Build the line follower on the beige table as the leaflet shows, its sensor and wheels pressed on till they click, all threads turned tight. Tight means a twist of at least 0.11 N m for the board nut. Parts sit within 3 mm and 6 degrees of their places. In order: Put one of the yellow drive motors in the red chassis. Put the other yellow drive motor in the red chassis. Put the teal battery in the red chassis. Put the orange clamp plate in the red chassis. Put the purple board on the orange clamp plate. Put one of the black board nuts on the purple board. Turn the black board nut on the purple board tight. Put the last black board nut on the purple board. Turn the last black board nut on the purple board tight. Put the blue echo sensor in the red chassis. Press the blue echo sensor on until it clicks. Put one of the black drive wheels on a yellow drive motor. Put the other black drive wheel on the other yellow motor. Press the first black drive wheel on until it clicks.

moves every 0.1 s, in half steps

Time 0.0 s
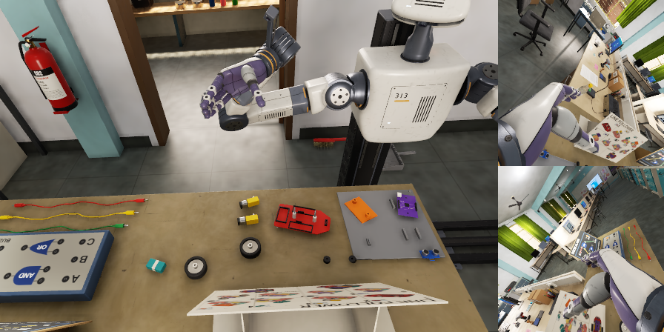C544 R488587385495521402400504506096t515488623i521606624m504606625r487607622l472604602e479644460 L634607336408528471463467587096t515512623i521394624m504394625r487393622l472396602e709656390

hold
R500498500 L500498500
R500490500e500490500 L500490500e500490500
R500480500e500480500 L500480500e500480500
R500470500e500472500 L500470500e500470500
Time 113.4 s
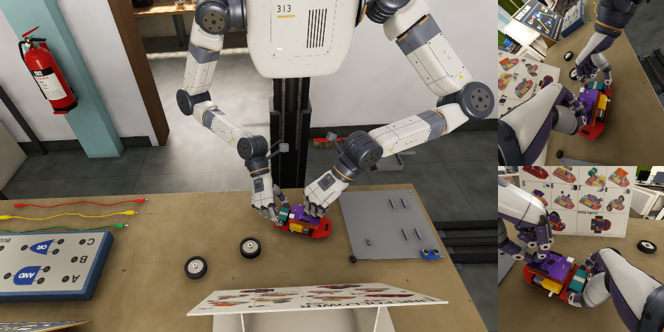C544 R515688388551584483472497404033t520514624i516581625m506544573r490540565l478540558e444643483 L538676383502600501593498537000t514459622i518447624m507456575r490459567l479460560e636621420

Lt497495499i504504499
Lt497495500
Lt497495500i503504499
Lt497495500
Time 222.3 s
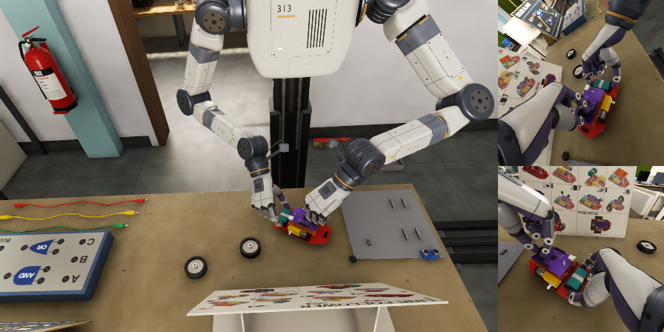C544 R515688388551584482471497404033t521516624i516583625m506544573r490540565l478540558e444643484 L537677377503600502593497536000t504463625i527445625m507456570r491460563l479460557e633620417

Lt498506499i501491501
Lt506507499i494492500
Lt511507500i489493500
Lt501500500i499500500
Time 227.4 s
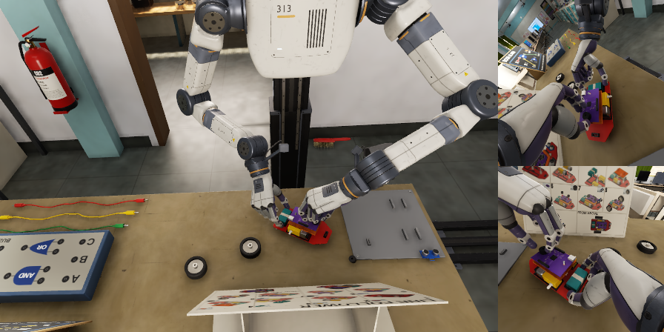C544 R515688388551584482471497404033t521515624i516583625m506544573r490540565l478540558e444643484 L537674375492600495599507492023t515472624i524434625m506434625r490460565l479461559e634615413

L501506497498508501500
hold
L499502498500502500500
hold
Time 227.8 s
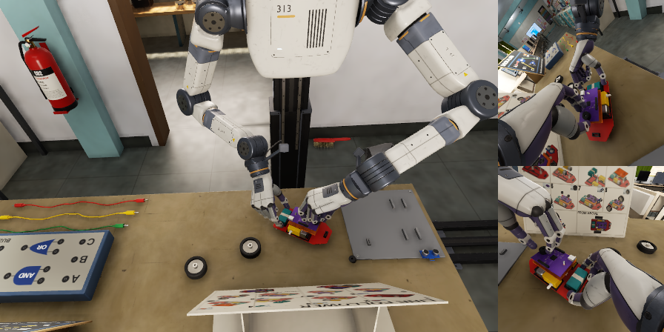C544 R515688388551584482471497404033t521515624i516583625m506544573r490540565l478540558e444643484 L537675375491599495599508488025t515473624i524433625m506433625r490460566l479461559e634615413

hold
hold
L499504498
L499506498502500499500
L499510498
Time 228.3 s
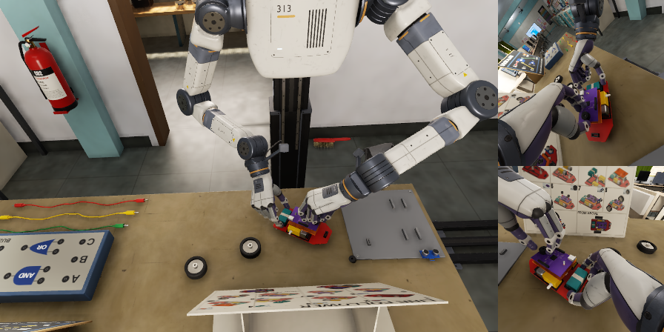C544 R515688388551584482471497404033t521515624i516583625m506544573r490540565l478540558e444643484 L537676375491600495599508489025t515473624i524433625m506433625r490460566l479461559e633616413

L501510497
L501510497
L499508498
hold
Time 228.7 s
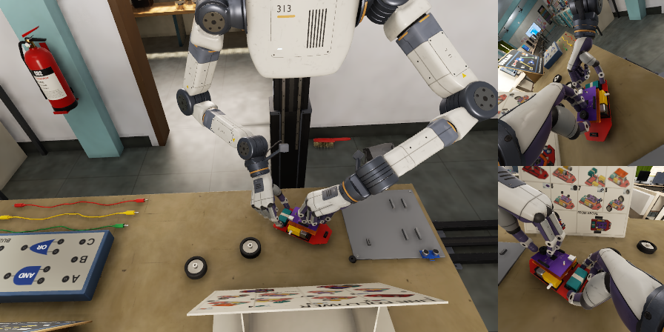C544 R515688388551584482471497404033t521515624i516583625m506544573r490540565l478540558e444643484 L537677375492600496599508489025t515473624i524434625m506433625r490460566l479461559e633616413

hold
hold
L501502497501502497500t500495500i500504500m500505500
hold
L498502497t500495500i500504500m500505500
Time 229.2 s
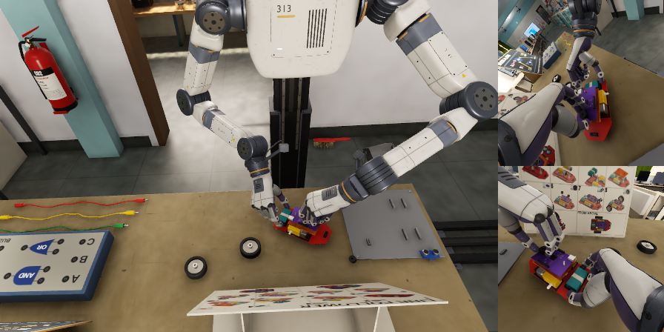C544 R515688388551584482471497404033t521515624i516583625m506544573r490540565l478540558e444643484 L537677375493600496599507488017t515469624i524437625m506438625r490460566l479461559e632616412

Lt500496500i500504500m500505500
Lt500499500i500504500m500505500
Lt500501500i500504500m500505500
Li500505500m500500499
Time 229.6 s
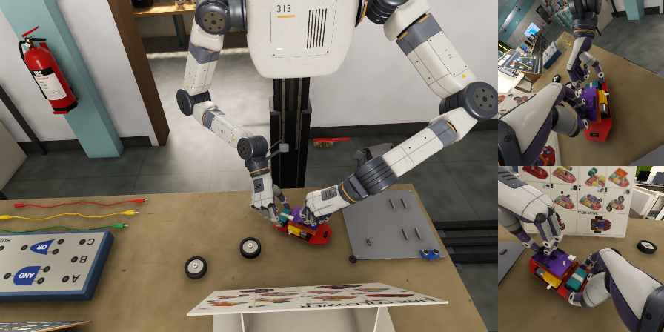C544 R515688388551584482471497404033t521515624i516583625m506544573r490540565l478540558e444643483 L537677375493600496599507488013t515470625i524441625m506441626r490460566l479461559e632616412

L501502497500502500500i500505500m500500499
L503504496500514500500i499505500
L503504496500528500500t500494499i499502499m500503499
L503504496500538500500t502482495i498508497m500508497r500499498l500500498
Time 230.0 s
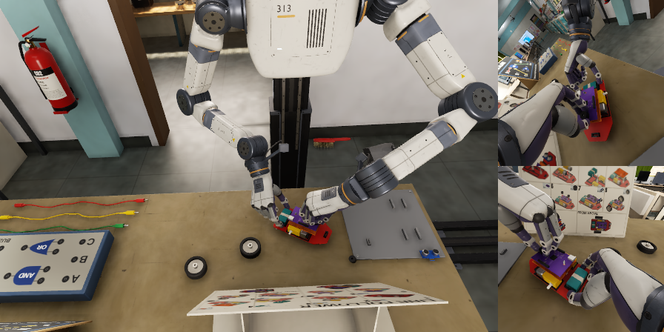C544 R515688388551584482471497404033t521516624i516583625m506544573r490540565l478540558e444643483 L537677375492600497597507476012t515469624i524442626m506441625r490460566l479461559e631616411

L501504497502540499500t503472489i497513494m499513494r500500497l501500497e476492474
L501504497502540499500t503470487i497516493m499514493
L501504497500540500500i496517493m499514493r500500497l501499497
L499502498500540500500r500500497
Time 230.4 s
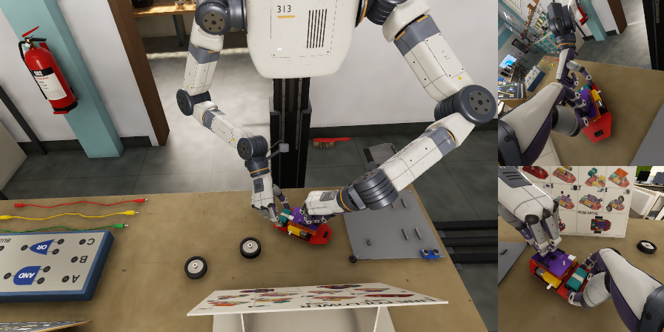C544 R515688388551584482471497404033t521515624i516583625m506544573r490540565l478540558e444643483 L537677375491600499587508451007t517465624i524443625m505443625r490460562l479460556e626615406

L499502498500540500500l500500498
L499502498500540500500t500473488r500500497l500500498
L499504498500540500500
L501504497500540500500t497473488i498518492r500500497l500499498
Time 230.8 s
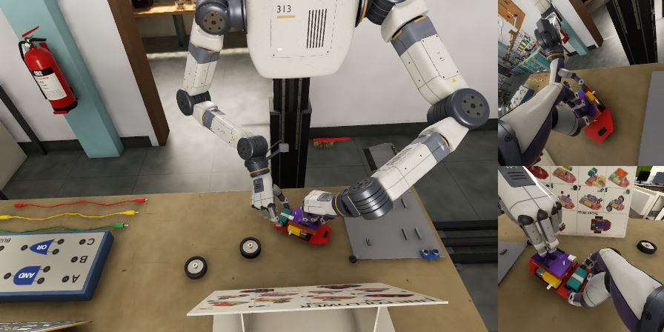C544 R515688388551584482472497404033t521515624i516583625m506544573r490540565l478540558e444643483 L537677375491600502571508430007t521465624i522442626m505445624r491460559l479460553e620614402

L501504497501538497500
L502504499501524497500t494473488m500510494r499499498l500499498
L502502499499510498500
Lt493473488i496516493l500499499
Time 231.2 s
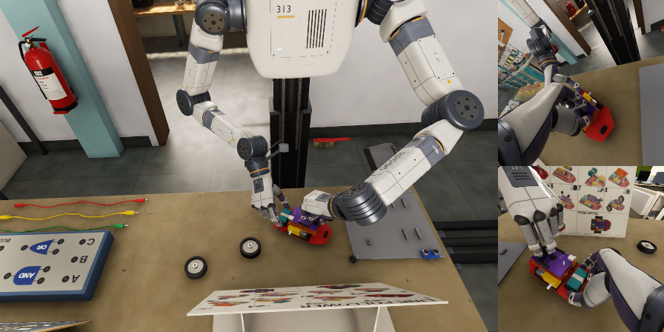C544 R515688388551584482472497404033t521515624i516583625m506544573r490540565l478540558e444643483 L537677375492600503560507421006t520465624i525444625m504446624r490459557l478459552e615613399

Lt493473488r500499499
hold
Lt492474488m501512494r500498499
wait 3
Lt491474488m502513493
